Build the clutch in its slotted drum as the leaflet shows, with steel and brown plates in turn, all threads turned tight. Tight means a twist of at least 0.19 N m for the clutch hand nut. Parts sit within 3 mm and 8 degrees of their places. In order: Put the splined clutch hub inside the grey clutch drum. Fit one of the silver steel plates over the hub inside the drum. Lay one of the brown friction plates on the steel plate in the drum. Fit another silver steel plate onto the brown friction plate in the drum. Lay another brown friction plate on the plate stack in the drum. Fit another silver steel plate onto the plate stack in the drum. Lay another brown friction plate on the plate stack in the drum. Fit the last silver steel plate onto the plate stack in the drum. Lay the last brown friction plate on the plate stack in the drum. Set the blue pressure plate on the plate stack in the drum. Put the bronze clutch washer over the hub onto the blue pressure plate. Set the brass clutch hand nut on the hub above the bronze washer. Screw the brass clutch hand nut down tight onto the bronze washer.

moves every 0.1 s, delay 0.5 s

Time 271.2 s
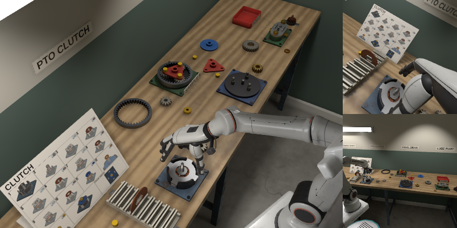C548 R512788457491599487409498541137t521487676i533644679m509646678r486560581l469558574e632696403

R467493469501465502500r500501502l501501502
R466498464502465503500r500501502
R466504462503466504500r500501502
R469508461504468505500l500501502
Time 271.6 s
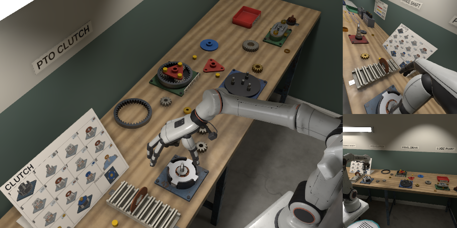C548 R503778451499599485400499497137t521486675i534646678m509647678r486556590l470554581e622695409

R472510463505471506500
R478508470503478505500
R485506479502484503500
R492503488501491502500
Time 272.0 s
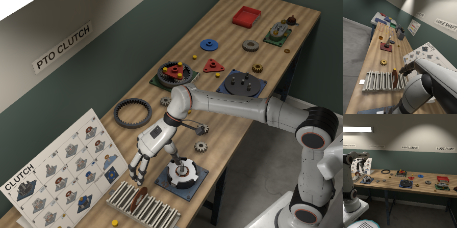C548 R488776437504599490415498447137t522486676i534646677m509647678r486557593l470555583e603697419

R497501495
R501500499499500501500
hold
R501499500
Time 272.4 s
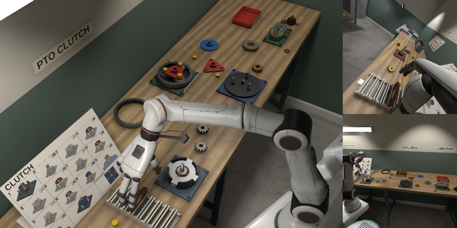C548 R476779424501600499442499419137t522486676i534646677m509647678r486557594l470556585e588702422

hold
hold
hold
Ri499501500m500497500
